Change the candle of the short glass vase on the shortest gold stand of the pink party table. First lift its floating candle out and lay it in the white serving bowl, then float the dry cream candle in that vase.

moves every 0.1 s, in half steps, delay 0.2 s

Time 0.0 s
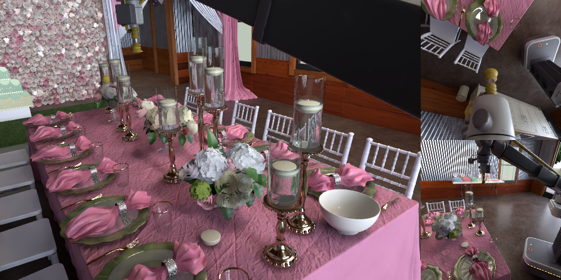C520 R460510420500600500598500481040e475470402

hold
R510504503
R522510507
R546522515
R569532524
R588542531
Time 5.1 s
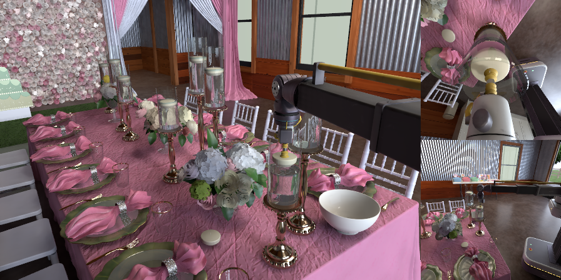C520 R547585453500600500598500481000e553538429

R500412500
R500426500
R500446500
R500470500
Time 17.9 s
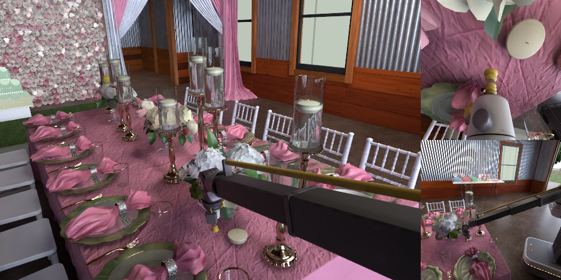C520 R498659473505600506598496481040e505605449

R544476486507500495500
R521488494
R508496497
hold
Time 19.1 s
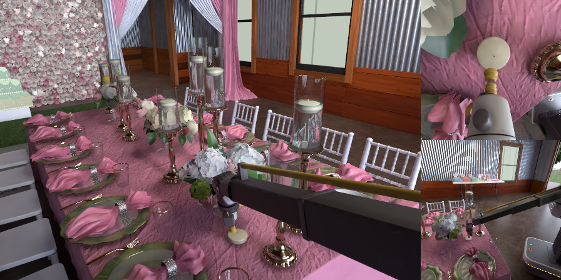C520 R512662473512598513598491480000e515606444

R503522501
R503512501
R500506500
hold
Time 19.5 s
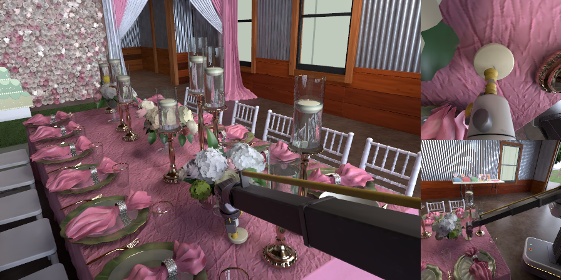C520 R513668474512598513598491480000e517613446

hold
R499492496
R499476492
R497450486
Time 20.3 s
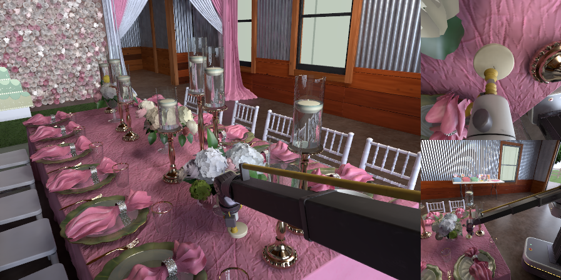C520 R512660472512598513598491480000e516606444

hold
hold
hold
R502484499
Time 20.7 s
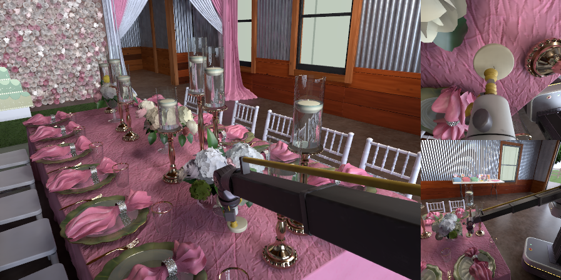C520 R512655471512598513598491480000e516601443

R501464497
R502434493499500503500
R500412489
R501392485
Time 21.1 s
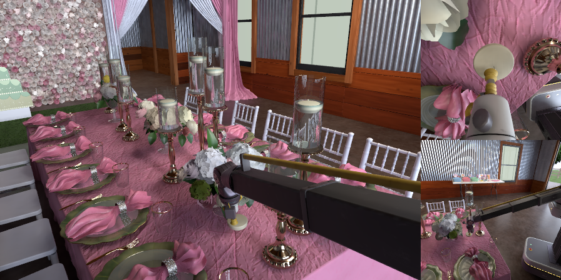C520 R512651471512598513598491480000e516598443

R502384482496500501500
R502380482497500503500
R504378482495500504500
R505380483495500504500
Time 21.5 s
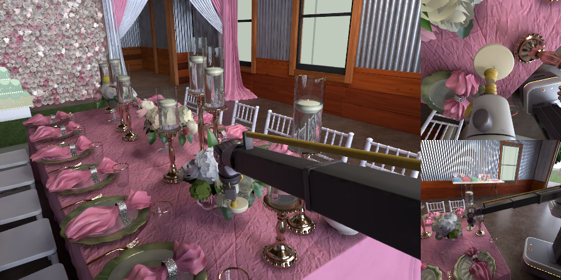C520 R512631468510599512598492481000e517581440

R505378485495500504500
R505380490495500504500
R505378492493500505500
R507380495493500505500
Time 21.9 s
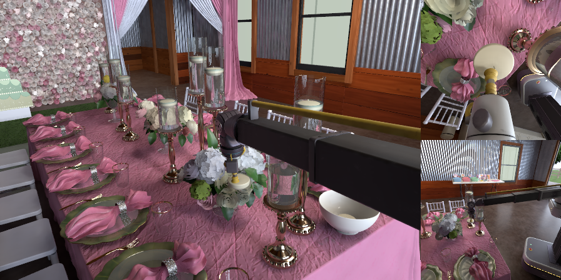C520 R513608465507599509598494481000e519561438

R512378498493500505500
R518378496495500504500
R526380495496500506500
R539388490495500504500
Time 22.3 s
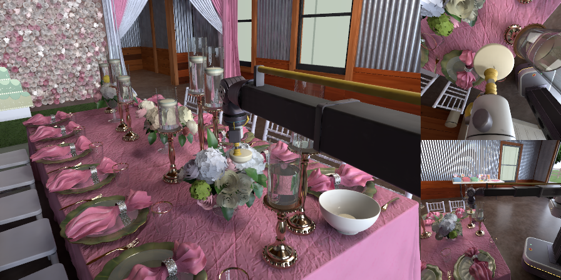C520 R515585464504600505598497481000e522540439

R556398484495500504500
R576424474495500504500
R591450464
R598480459
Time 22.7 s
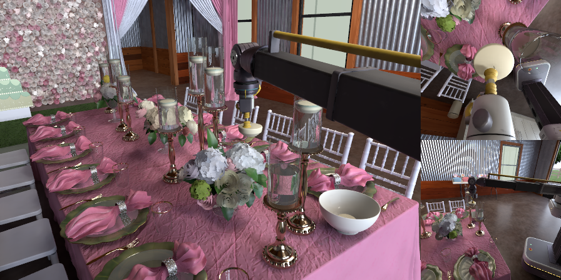C520 R523565462501600502598499481000e530521438

R592498460498500501500
R569508468
R545510479
R524508489
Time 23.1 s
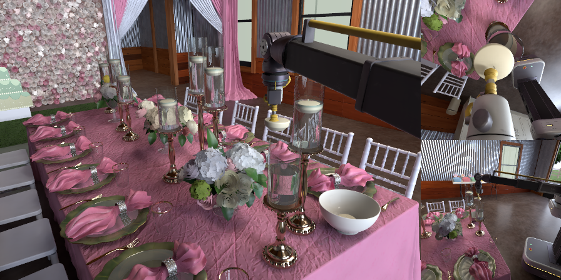C520 R541561455500600500598500481000e546515432

hold
hold
hold
hold
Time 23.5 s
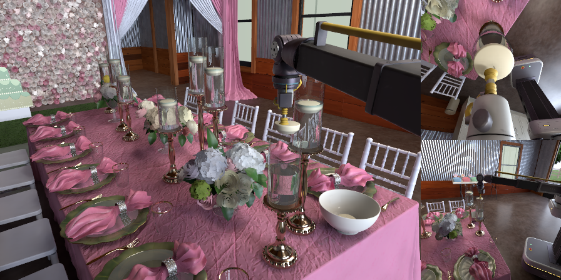C520 R545562453500600500598500481000e552517429

R499510498
R499522498
R499538498
R498546501
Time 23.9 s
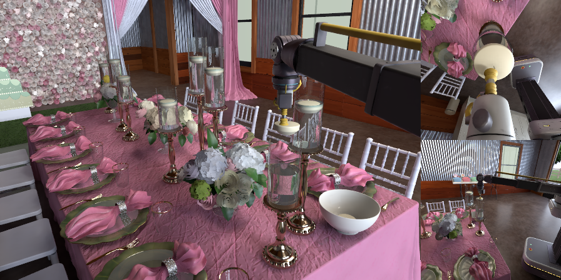C520 R545564453500600500598500481000e552517429

R500558500
R500562500
R500568500
R500568500
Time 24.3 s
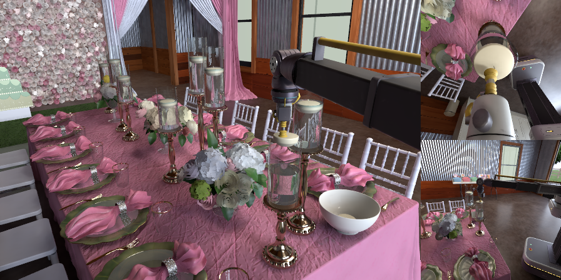C520 R545573453500600500598500481000e552525429

R500566500
R500560500
R500548500
R500536500
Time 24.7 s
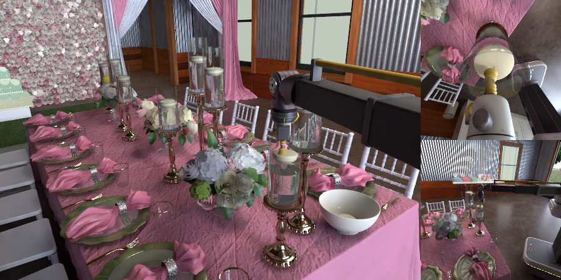C520 R545586453500600500598500481000e552536429

R500524500
R500516500500500500530
R500510500
hold
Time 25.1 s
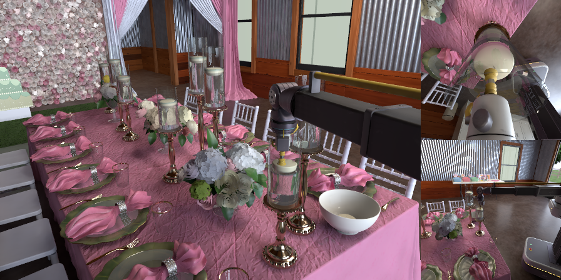C520 R545592453500600500598500481000e552543429

hold
hold
hold
hold
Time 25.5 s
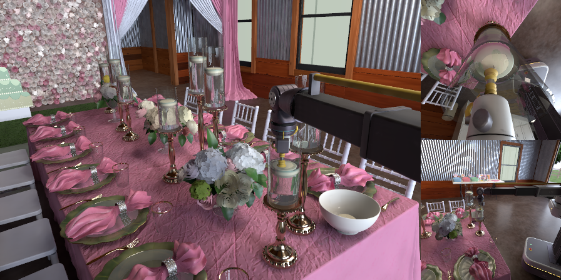C520 R545593453500600500598500481040e552544429

hold
hold
hold
hold
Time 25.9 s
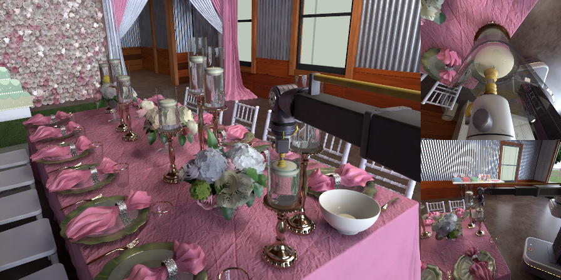C520 R545593453500600500598500481040e552544429

R500486500
R500468500
R500442500
R502422499
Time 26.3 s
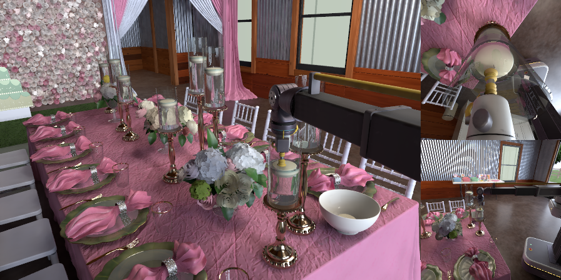C520 R545592453500600500598500481040e552543429

R501404497
R502394493
R504394482
R510396469
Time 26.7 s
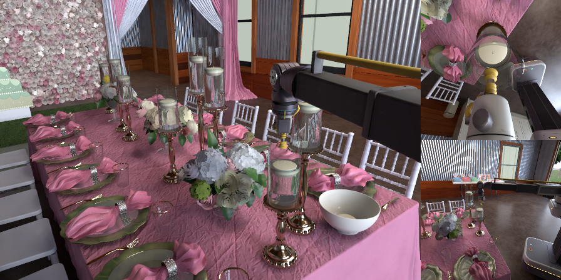C520 R545577452500600500598500481040e552532428

R513406455
R515418449
R511440455
R510460469
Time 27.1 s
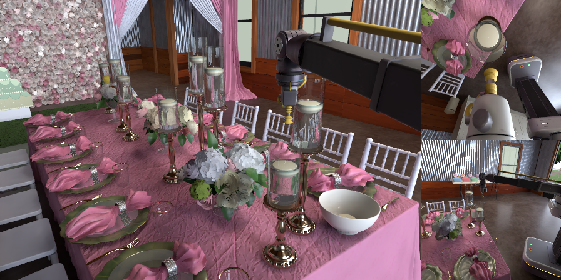C520 R547558446500600500598500481040e553515424

R505482483
hold
hold
hold
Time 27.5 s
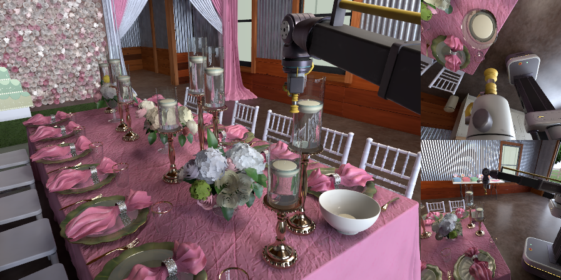C520 R548551441500600500598500481040e555507417

hold
hold
hold
hold
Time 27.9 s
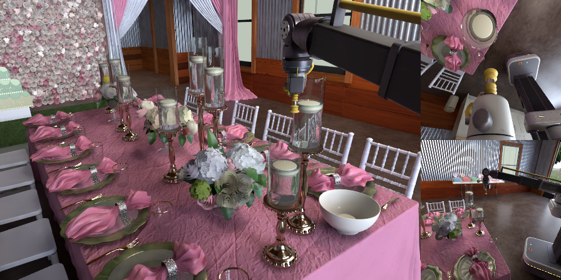C520 R548551441500600500598500481040e555507417

hold
hold
hold
R500498500
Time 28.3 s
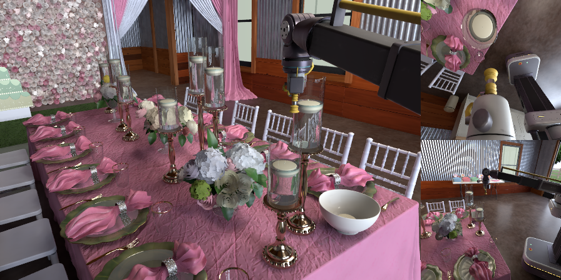C520 R548551441500600500598500481040e555507417

hold
hold
hold
hold
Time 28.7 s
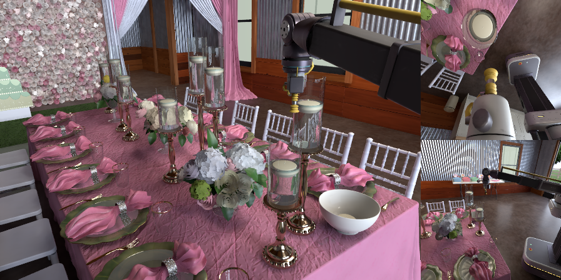C520 R548551441500600500598500481040e555507417

hold
hold
hold
hold
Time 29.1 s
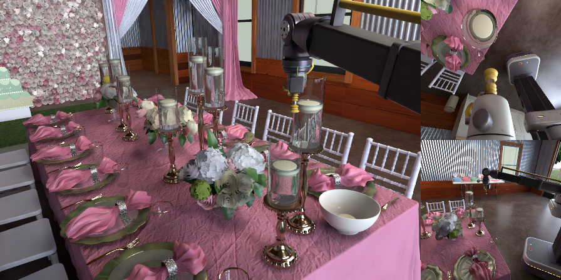C520 R548551441500600500598500481040e555507417

done
